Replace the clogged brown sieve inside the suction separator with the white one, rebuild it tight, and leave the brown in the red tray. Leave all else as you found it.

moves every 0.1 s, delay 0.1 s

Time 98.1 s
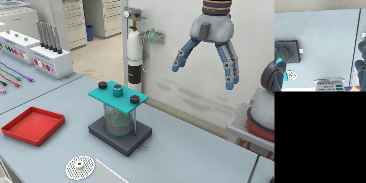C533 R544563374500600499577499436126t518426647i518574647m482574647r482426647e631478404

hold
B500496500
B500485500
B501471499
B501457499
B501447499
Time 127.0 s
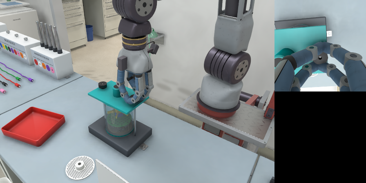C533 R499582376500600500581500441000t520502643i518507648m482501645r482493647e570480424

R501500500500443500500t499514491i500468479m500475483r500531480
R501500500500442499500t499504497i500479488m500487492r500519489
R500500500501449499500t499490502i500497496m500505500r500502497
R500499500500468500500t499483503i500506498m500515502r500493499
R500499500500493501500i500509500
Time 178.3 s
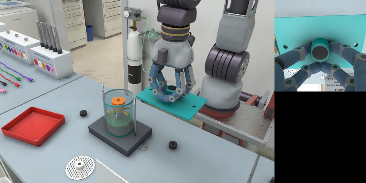C533 R523574364500600500578501437025t518480646i518521646m482505641r482495641e581478430

R544523479
R540530481
R535536484
R527544487
R520548490
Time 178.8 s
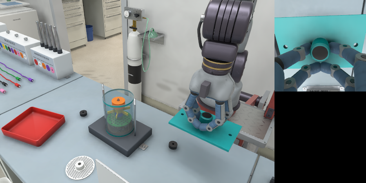C533 R544590354500600501578501437025t518480646i518521646m482505641r482495641e581479427

R512551494
R507552498
R503547500
R501538500
R500526500
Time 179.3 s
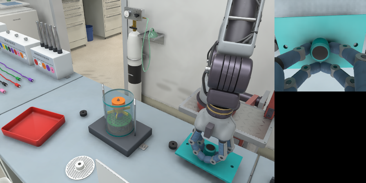C533 R549616352500600501577500437025t518480646i518521646m482505641r482495641e575482410

R500516500t500521491i500470487m500484492r500516492
Rt500507498i500489497m500494498r500506498
R500501500t500499500i500499500m500500499r500500499
Ri500501500m500500499r500500499
Rm500500499r500500499
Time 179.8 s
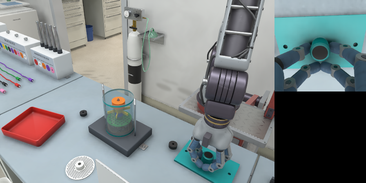C533 R549622352500600500577500437028t518478646i518522646m482507641r482494641e572484404

Rt500500499m500501500r500499500
Rt500498500i500502500m500502500r500498500
Rt500493500i500506500m500511502r500489502
Rt500491500i500509500m500516504r500483504
Rt500495500i500506500m500516504r500483504
Rt500499500i500501500m500512503r500488503
Rt500502501r500493502
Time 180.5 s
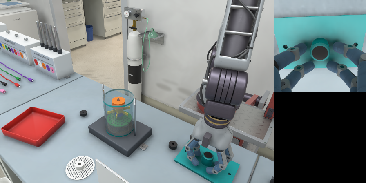C533 R549622352500600500577500437045t518469646i518530647m482521645r482478645e572484404

Rm500504501
Rt500501500
Rr500499500
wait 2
R500494500t500498500i500501500m500502500r500498500
R499486500t500495500i500505500m500506500r500494500
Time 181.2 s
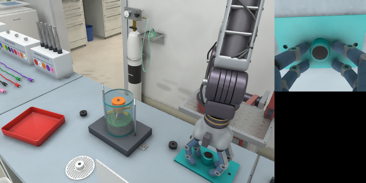C533 R549621352500600500577500437042t518471646i518529647m482528646r482471647e572484404

R498474501500504500500t500491500i500508500m500509500r500491500
R496466502500509500500t500490500i500511500m500511500r500489500
R486465508500516500500t500489500i500512500m500512500r500489500
R474471514500522500500t500489500i500512500m500512500r500488500
R463476520500526500500t500489500i500512500m500512500r500488500
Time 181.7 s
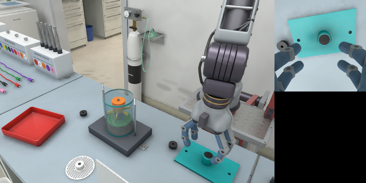C533 R545607354500600500566500425068t518458647i518542647m482542647r482458647e576481415

R458479522500529500500t500489500i500511500m500511500r500488500
R456481524500530500500t500489500i500511500m500511500r500489500
R455481525501530501500t500489500i500511500m500511500r500489500
R455481525501529501500t500492500i500509500m500509500r500491500
R455481524501529501500
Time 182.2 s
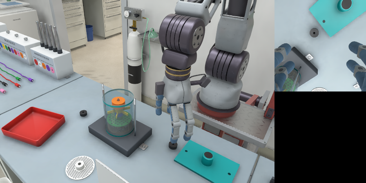C533 R523596366501600500519500402103t518440647i518559647m482559647r482441647e575479423

R456481524500530501500
R456480524500530501500
R456480525501529500500
R456481524501529500500
R460484522501526501500
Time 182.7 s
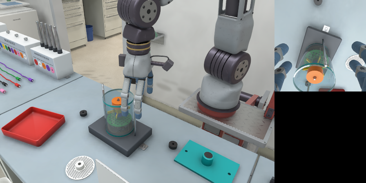C533 R499585379501600500466500406109t518438647i518563647m482563647r482437647e570480425

R467487518500522501500
R478498512500517500500
R487510507500511500500
R494522503501505501500
R499529501t500503500i500499500m500499500r500501500
